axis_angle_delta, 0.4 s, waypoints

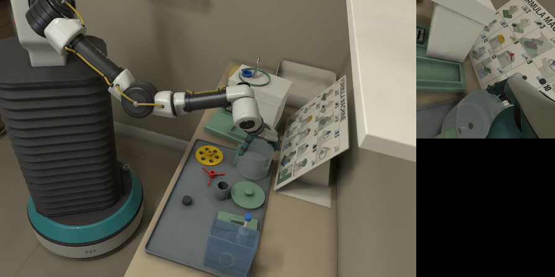R 621 -456 864, -1 5 -100, 97 23 1, 96, tips 15 -16 121, 21 105 124, 4 104 125, -12 101 122, -28 100 104. Base. Camera 158 -1181 1633, 27 69 -67, 96 -27 11

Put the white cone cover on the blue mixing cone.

position: 0.0 0.0 -0.8; gripper: 9.1; thumb: 0.0 2.1 0.5; index: -0.1 -1.1 0.3; middle: 0.1 -0.5 0.0; ring: 0.1 -0.2 0.0; little: 0.0 0.0 0.0
base: 0.0 0.0 0.0
